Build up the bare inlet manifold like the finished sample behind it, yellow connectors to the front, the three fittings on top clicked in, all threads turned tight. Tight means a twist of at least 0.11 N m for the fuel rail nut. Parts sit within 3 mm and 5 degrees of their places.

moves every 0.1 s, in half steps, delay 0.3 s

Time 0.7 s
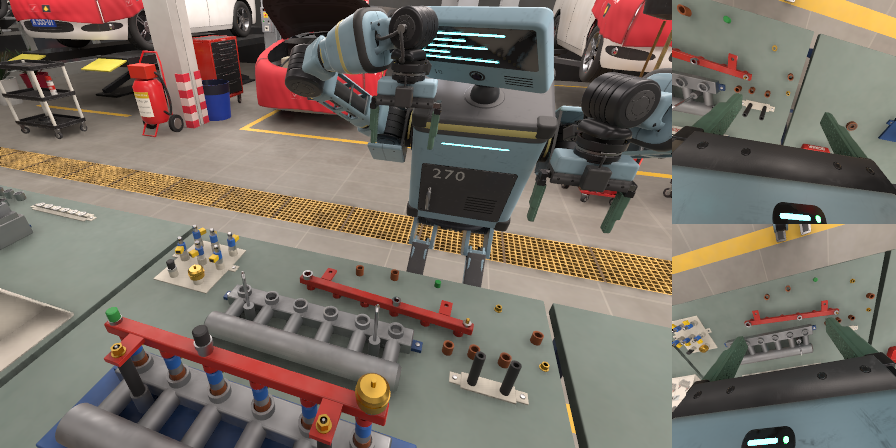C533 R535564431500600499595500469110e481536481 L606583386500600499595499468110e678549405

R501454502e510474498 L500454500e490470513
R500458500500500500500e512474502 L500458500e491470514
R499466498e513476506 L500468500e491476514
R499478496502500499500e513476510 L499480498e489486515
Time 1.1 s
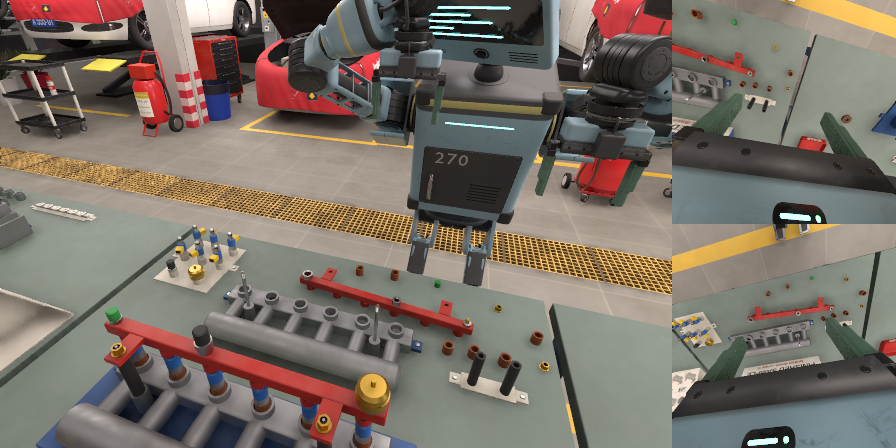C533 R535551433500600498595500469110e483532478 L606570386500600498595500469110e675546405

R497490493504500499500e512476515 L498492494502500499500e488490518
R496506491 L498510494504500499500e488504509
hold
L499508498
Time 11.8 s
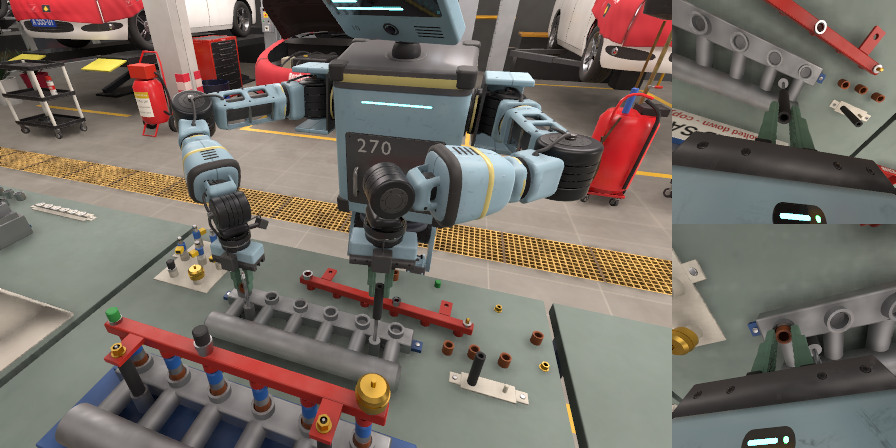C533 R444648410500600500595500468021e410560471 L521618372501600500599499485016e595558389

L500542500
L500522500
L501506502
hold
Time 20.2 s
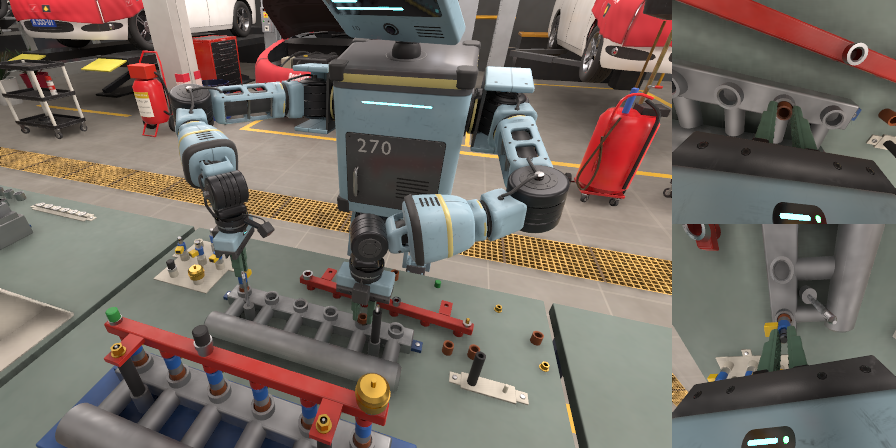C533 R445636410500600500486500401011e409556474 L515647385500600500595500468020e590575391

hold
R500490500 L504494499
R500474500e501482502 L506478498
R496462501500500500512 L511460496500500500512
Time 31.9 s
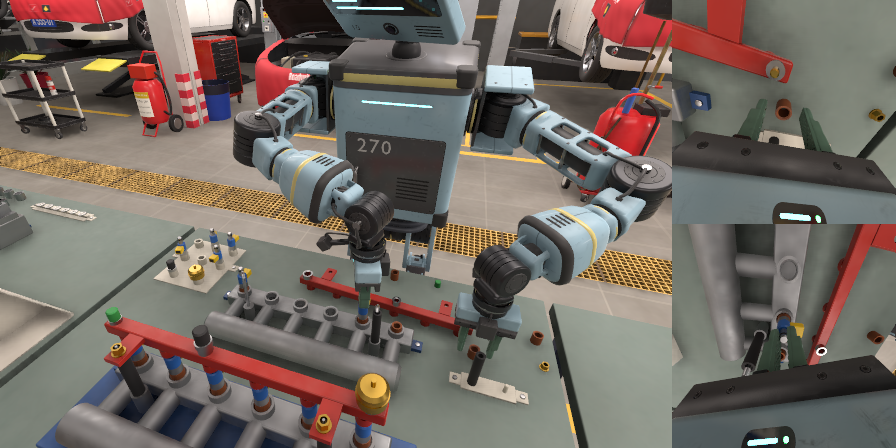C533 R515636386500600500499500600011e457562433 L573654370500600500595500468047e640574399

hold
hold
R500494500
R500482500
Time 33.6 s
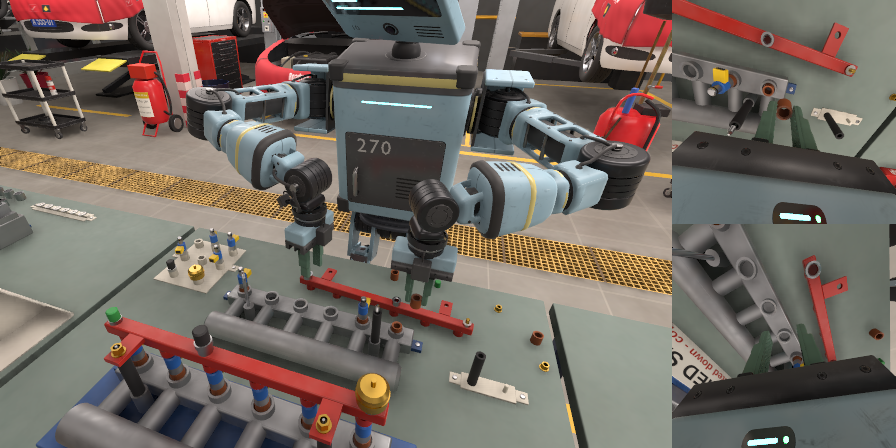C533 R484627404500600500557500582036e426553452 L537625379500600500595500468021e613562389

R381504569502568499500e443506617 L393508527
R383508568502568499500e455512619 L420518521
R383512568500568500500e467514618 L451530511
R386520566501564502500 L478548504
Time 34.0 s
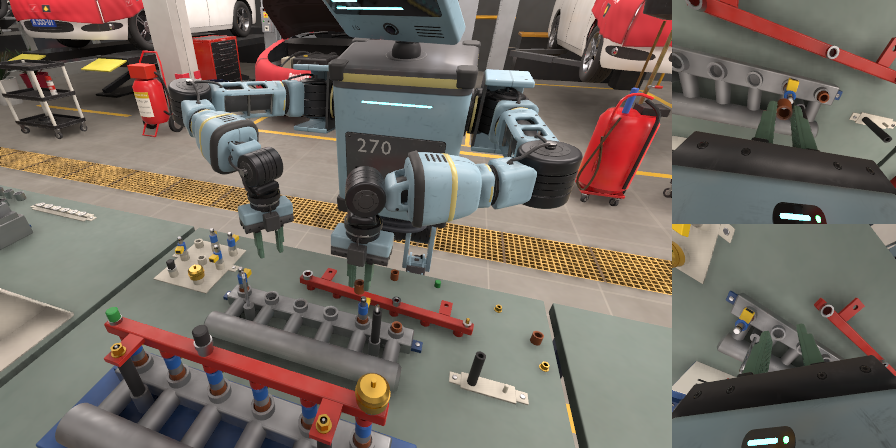C533 R458627418500600499590500544036e409552475 L510623386500600500595500468021e586562390

R393528562501560502500 L494562502
R411536552502550499500 L500560500
R439544535500534500500 L500546500
R466544518501518502500 L500526500
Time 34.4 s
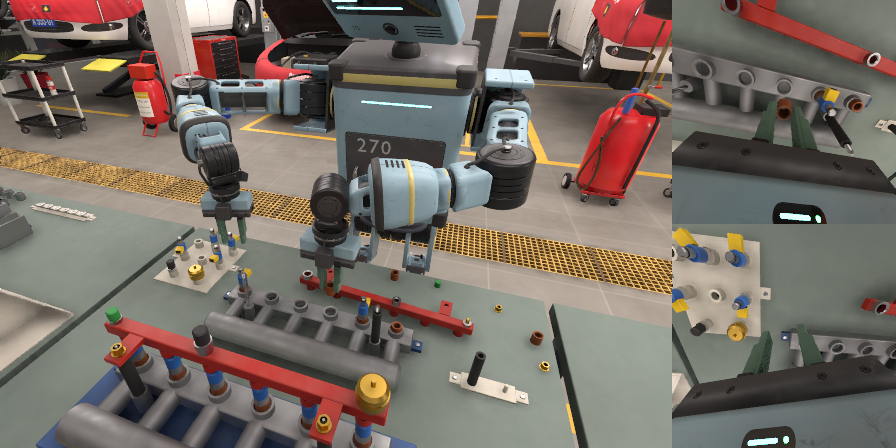C533 R433630433500600499600500495036e401555501 L497630389500600500595500468021e574566394

R485538506
R498524501
R502510499500500500500
hold
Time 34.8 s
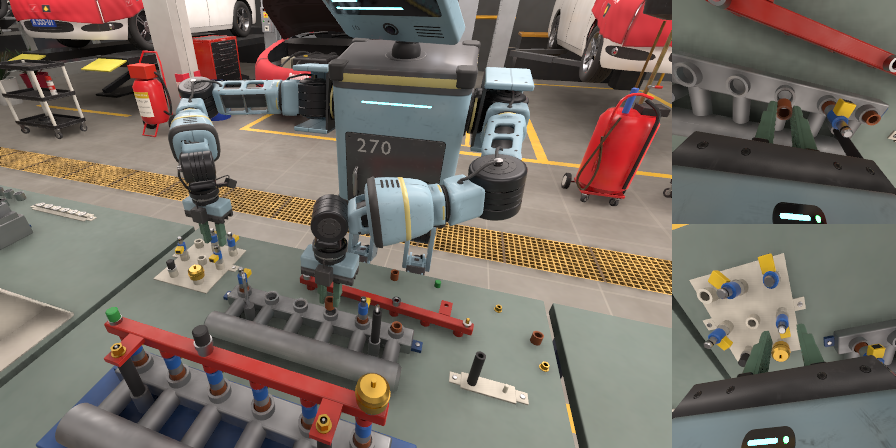C533 R419638442500600500595500468036e400559513 L497640390500600500595500468020e573572395

hold
hold
hold
hold
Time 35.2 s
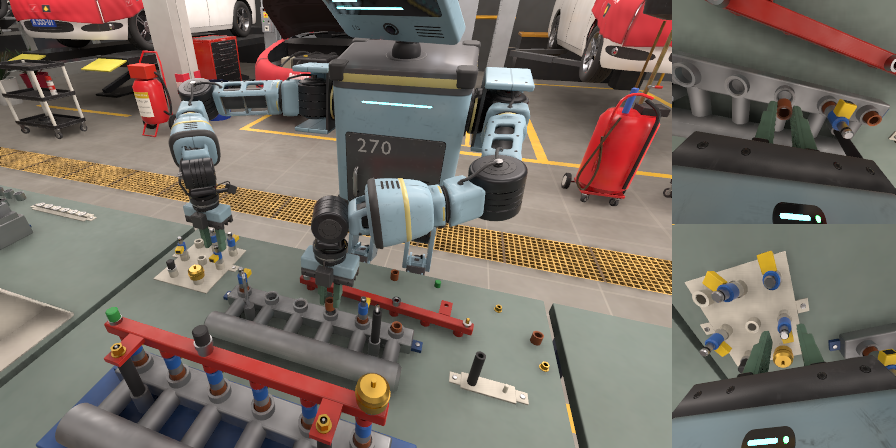C533 R419641442500600500594500467036e400560512 L497640389500600500595501468020e573572395

hold
R500504500 L501506504
R500510500 L503512507
R500510500 L502520506
R500506500 L501524502
R500504500 L498528501
L498526501
L500518500
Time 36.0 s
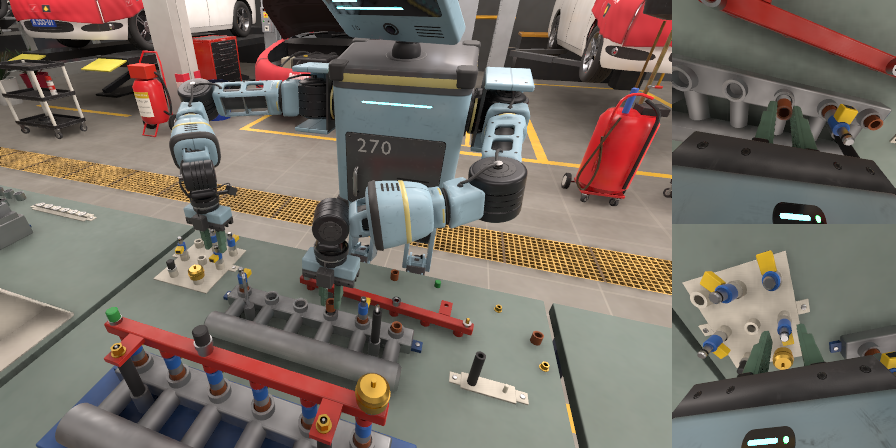C533 R419643442500600501595500467036e400560511 L498642390500600500595500468020e573573395

hold
hold
hold
R499500498500500500464 L502504499500500500514
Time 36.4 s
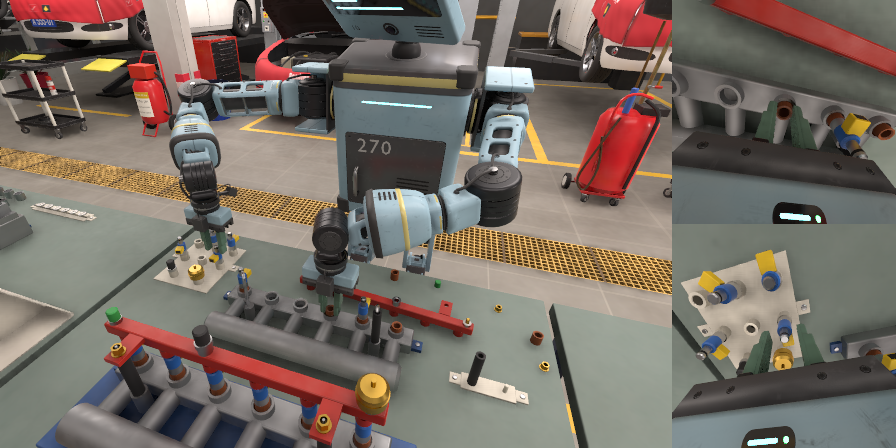C533 R419643442500600500595500467036e400560511 L497647390500600500595500468020e572575396

hold
hold
hold
hold
hold
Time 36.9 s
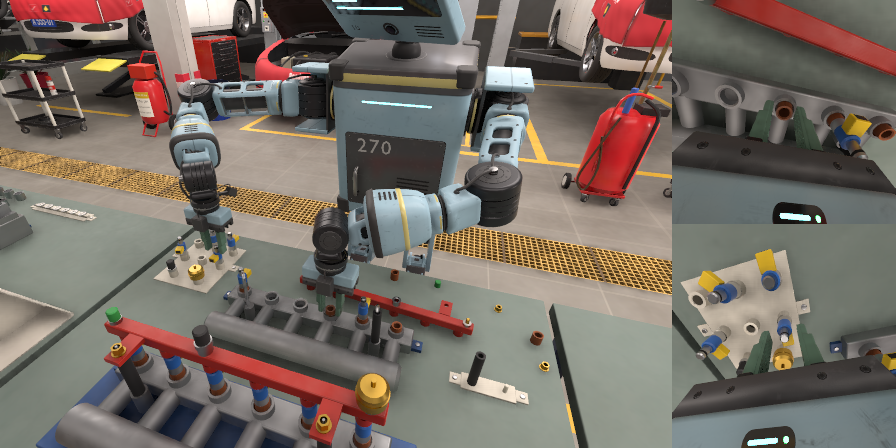C533 R418643442500600500594500467036e400560511 L497647391499600500595501468034e572575396

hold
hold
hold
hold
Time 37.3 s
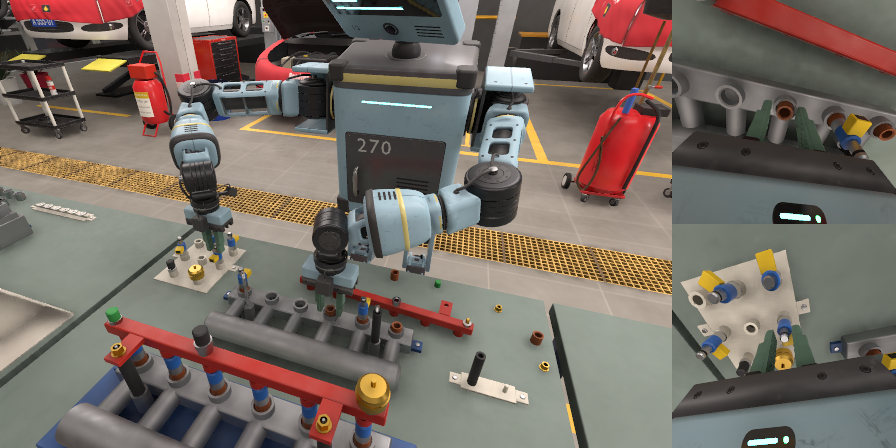C533 R418643442500600500594500467016e400560511 L497647391499600500595501468034e572575396

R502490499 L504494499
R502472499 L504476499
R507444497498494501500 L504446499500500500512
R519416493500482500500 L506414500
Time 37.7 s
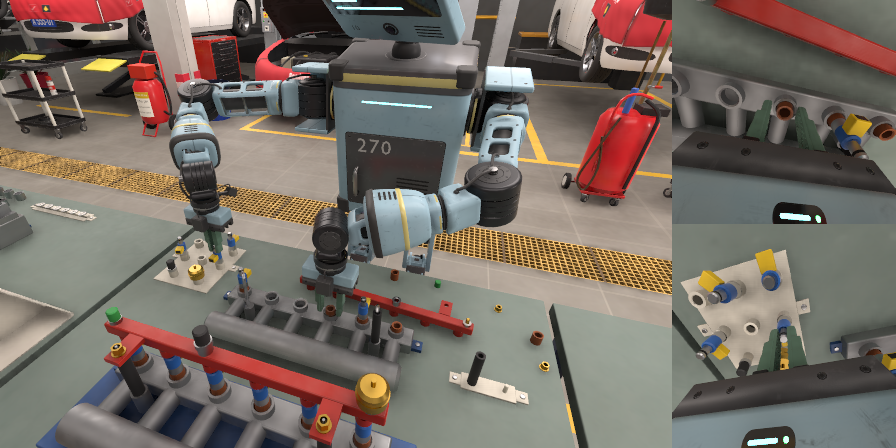C533 R419643442500600500595500467011e400560511 L497647391499600500595501468034e572575396

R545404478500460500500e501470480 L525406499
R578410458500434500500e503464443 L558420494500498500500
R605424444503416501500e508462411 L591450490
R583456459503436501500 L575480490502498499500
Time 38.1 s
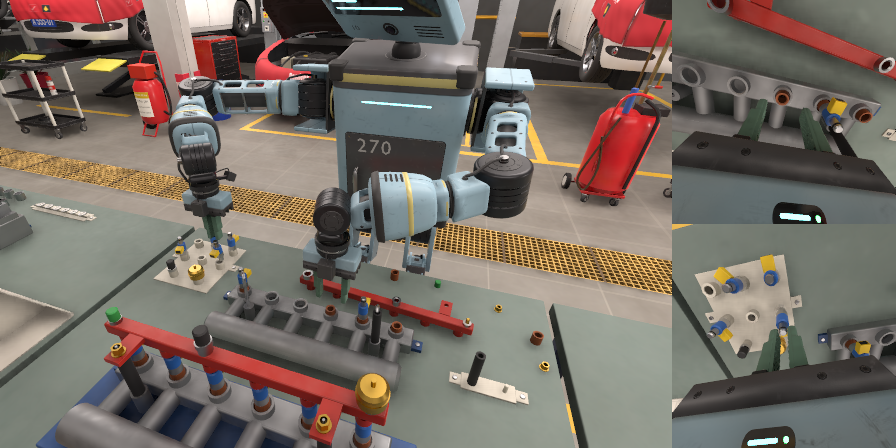C533 R421629440500600500597500476008e400558513 L499633390499600500595501468046e574570394

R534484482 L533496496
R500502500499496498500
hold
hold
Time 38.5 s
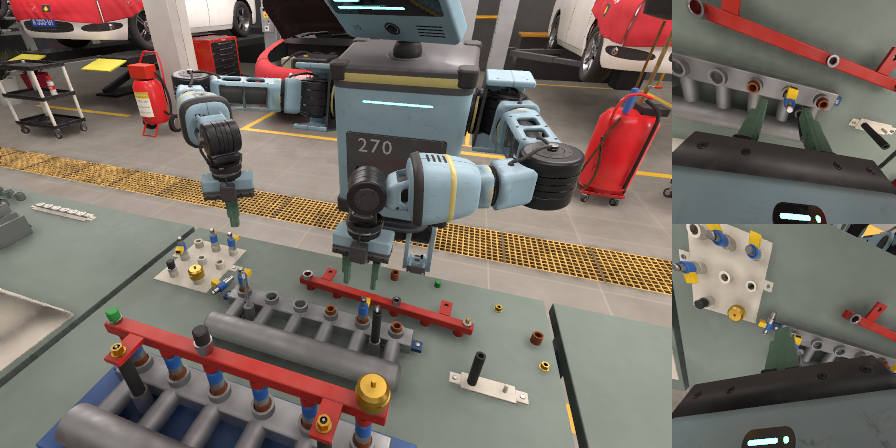C533 R439616431499600500597501524000e401551499 L514624388499600500595501469046e590563390

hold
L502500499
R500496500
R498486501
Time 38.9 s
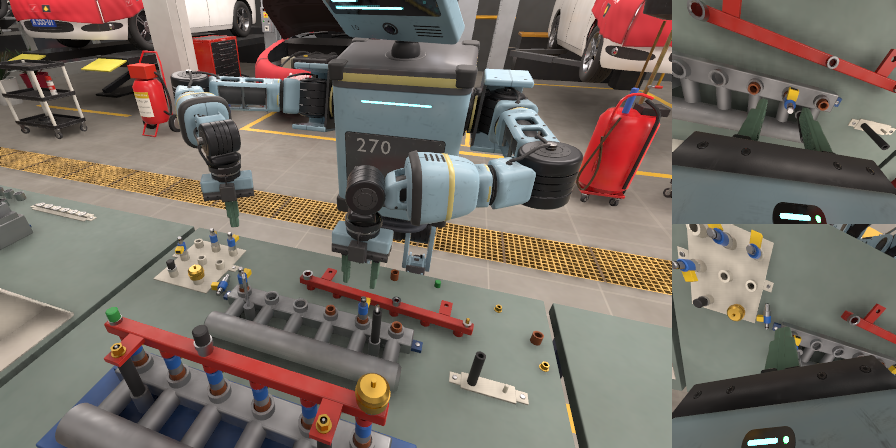C533 R438616431500600500597500525000e401551499 L513624389500600500595500469046e590563390

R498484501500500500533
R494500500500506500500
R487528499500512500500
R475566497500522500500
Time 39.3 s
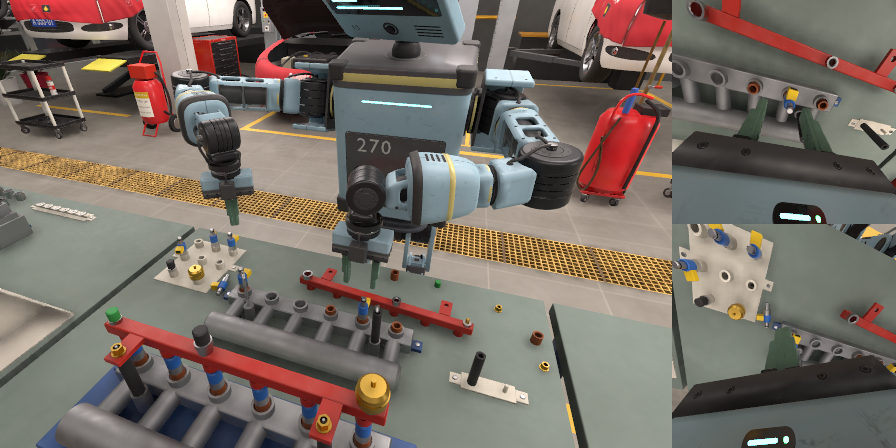C533 R438615431500600500597500524000e402551499 L513624389500600500595500469046e590563390

R468596495500528500500
R464614497500532500500
R467616498500530500500e501530487
R473606498500524500500
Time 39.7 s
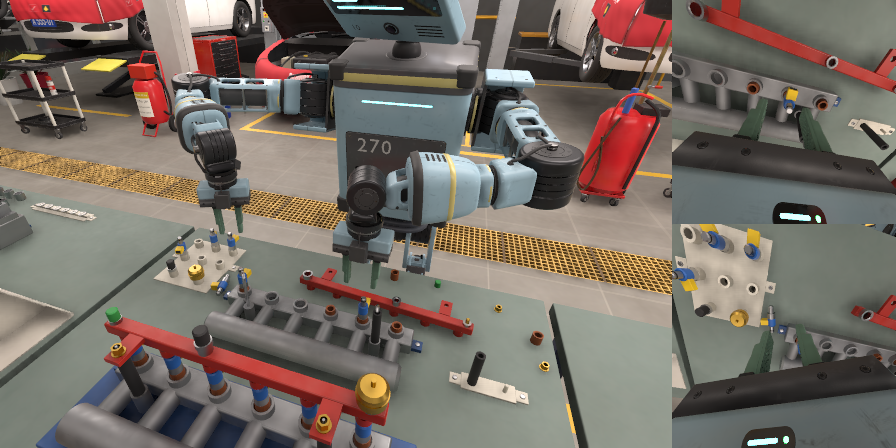C533 R435624431500600500599500513033e401553499 L513624389500600500595500469046e590563390

R482586498498514501500
R491558499498506501500
R497534499
R500514500
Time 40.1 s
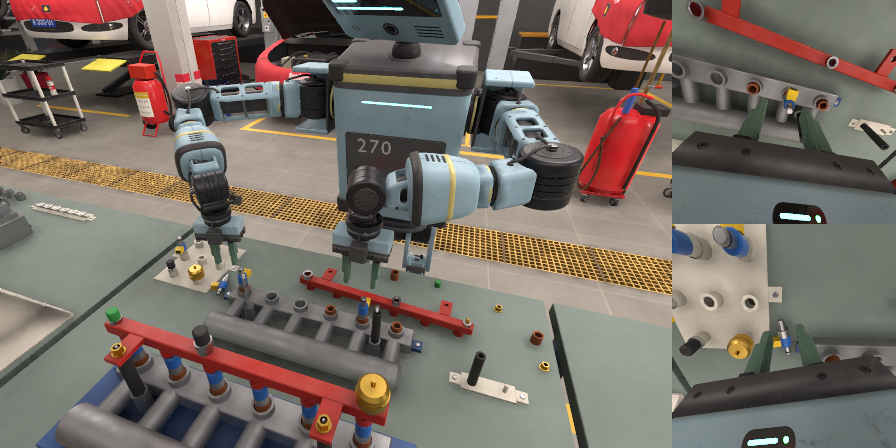C533 R428647430500600501600500493033e402560496 L513624389500600500595500469046e590563390

hold
R500500500
hold
hold
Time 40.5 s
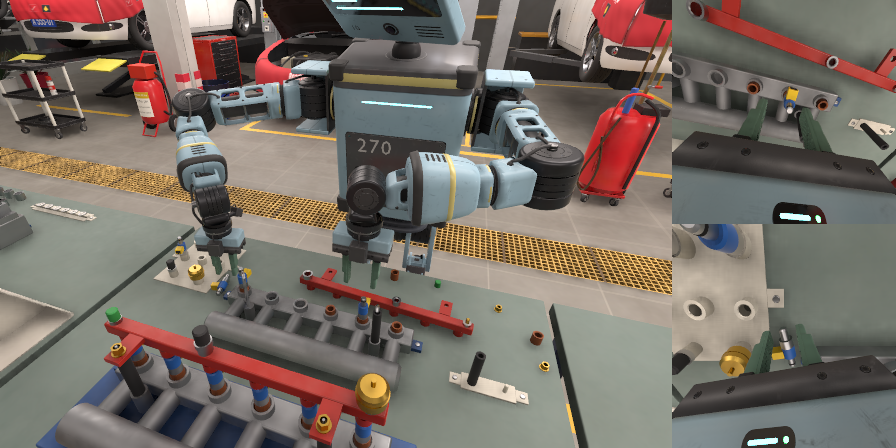C533 R428654431500600500600500492033e402564495 L513624389500600500595500469046e590563390

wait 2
R500502500
R501508502
R499516503
R498522501
R500518500
R500510500500500500467
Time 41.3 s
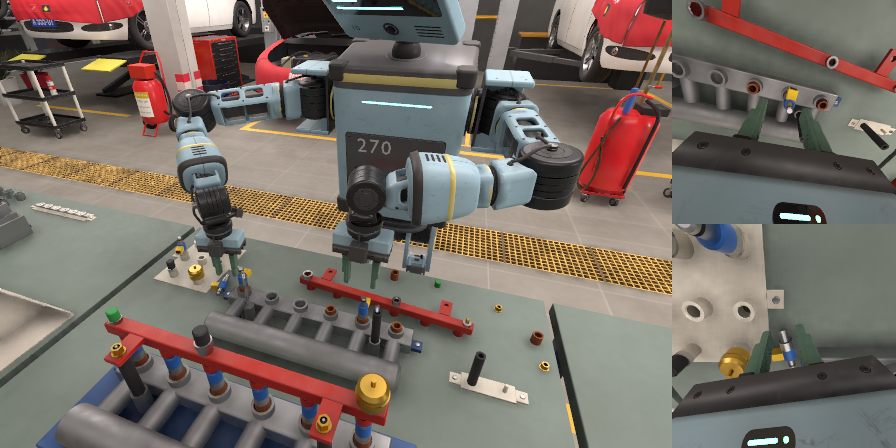C533 R428655431500600500600500492033e402564495 L513624389500600500595500469046e590563390

R500504500
hold
hold
hold
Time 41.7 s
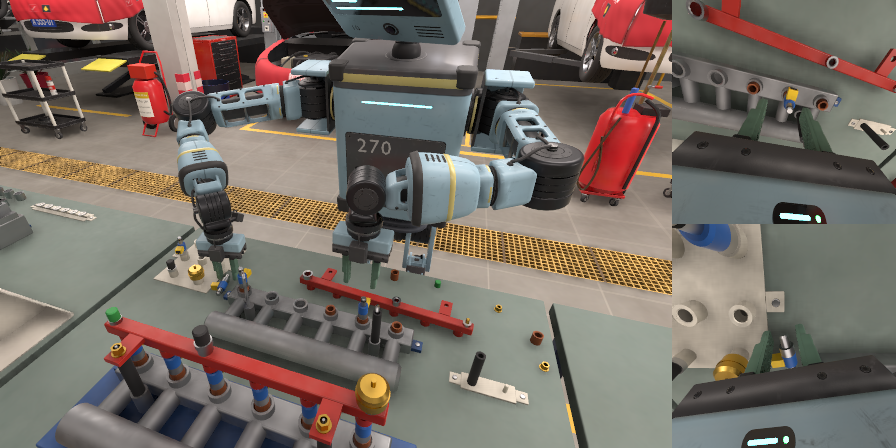C533 R427658431500600500600500492025e402565494 L513624389500600500595500469046e590563390

hold
R500498500
R500488500
R502476499500502500500
R511472500500518500500
R522474502500536500500
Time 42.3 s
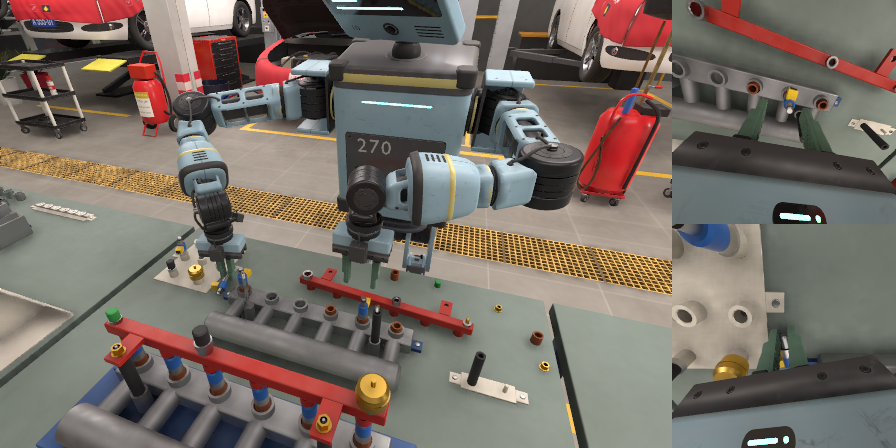C533 R428658431500600500600500492012e402565494 L513624389500600500595500469046e590563390

R541480505500558500500
R558486505500578500500e504522494
R576490507500586500500e508546493
R585494509500588500500e511560489
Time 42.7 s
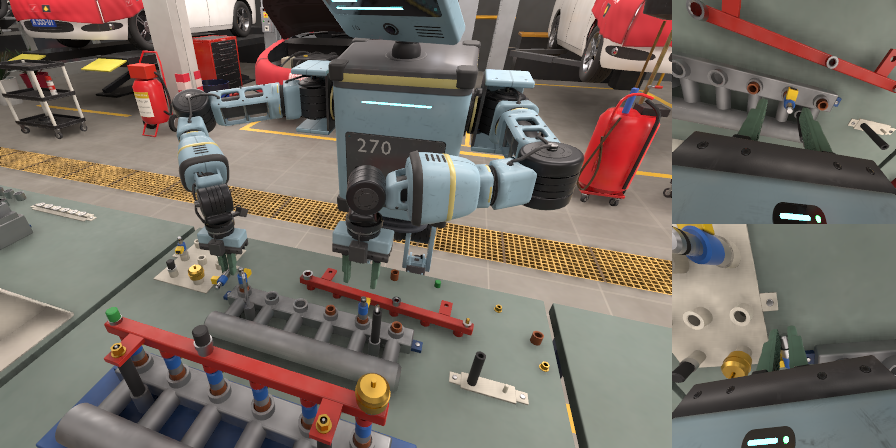C533 R430653431500600500598500478012e402564495 L513624389500600500595500469046e590563390

R588500510500588500500e516572485
R589504508499592498500e524584484
R580508507497592499500e529582486
R562512505498584501500
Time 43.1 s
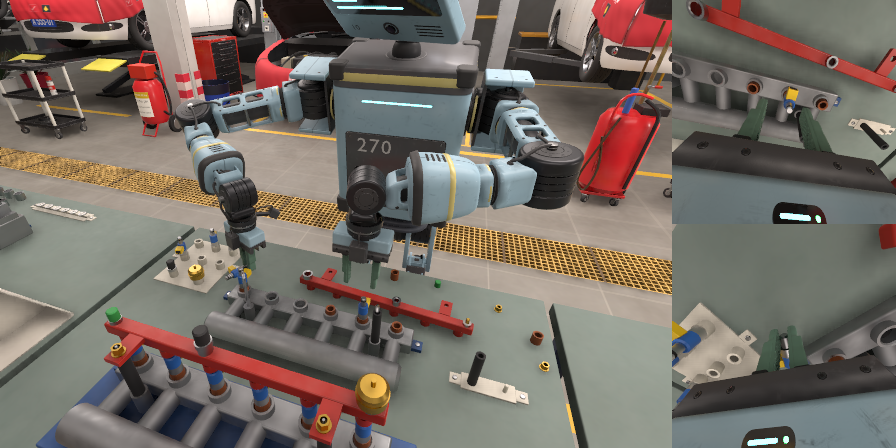C533 R445651432500600500568501427012e404572493 L513624389500600500595500469046e590563390

R542518503498566501500
R522518500500538500500
R509516501500514500500
hold
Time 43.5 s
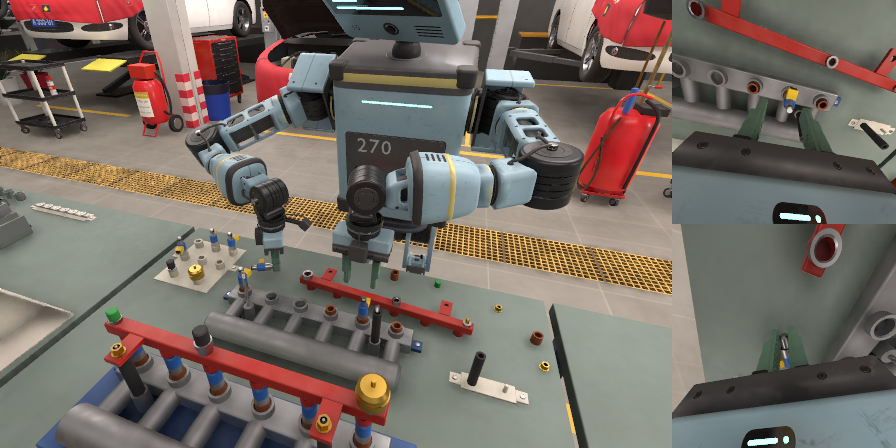C533 R462652434500600500509500400012e409588489 L513624389500600500595500469046e590563390

R500502500
hold
hold
hold
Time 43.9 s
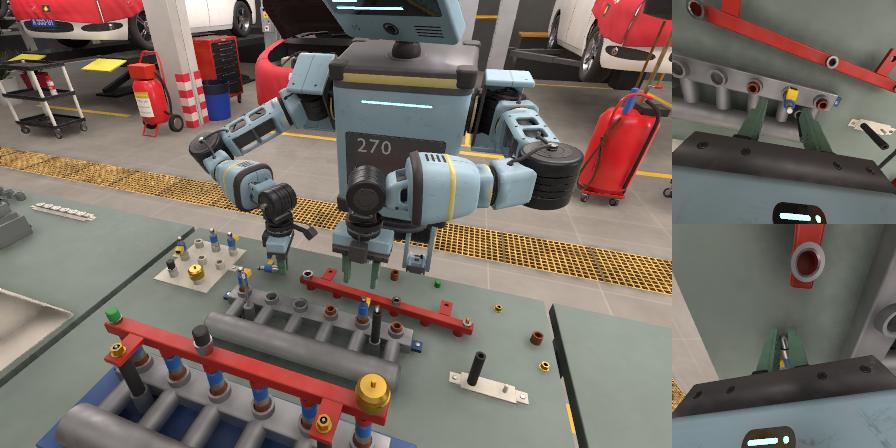C533 R465655434500600500492500400012e411591488 L513624389500600500595500469046e590563390

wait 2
R500504500
R500510500
R502514499
R500514500
R500512500
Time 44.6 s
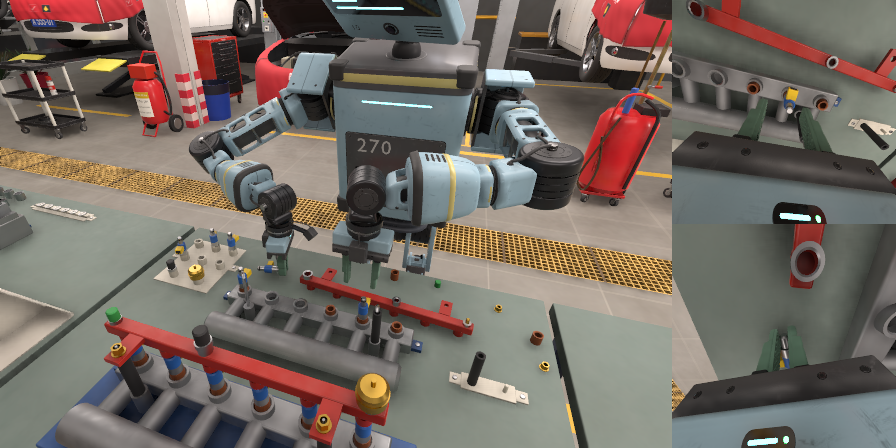C533 R465656434500600500492500400012e411591488 L513624389500600500595500469046e590563390

R500508500
R500506500
hold
hold
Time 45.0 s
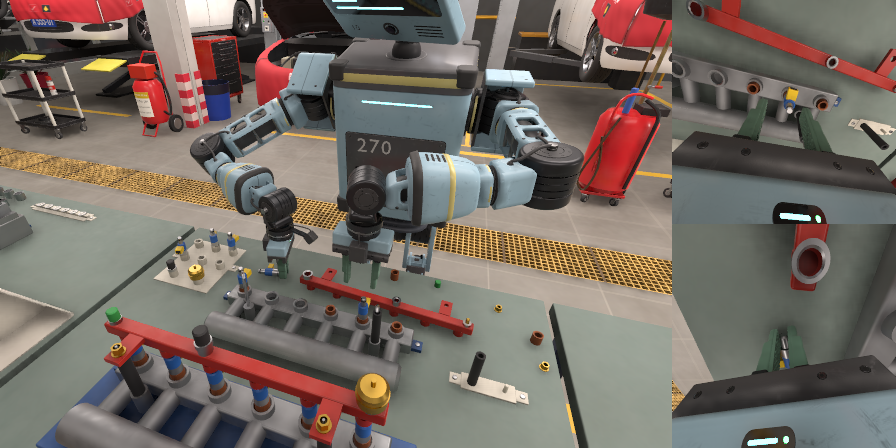C533 R465658434499600500492500400012e411592488 L513624389500600500595500469046e590563390

hold
hold
R500504500
R500502500500500500515
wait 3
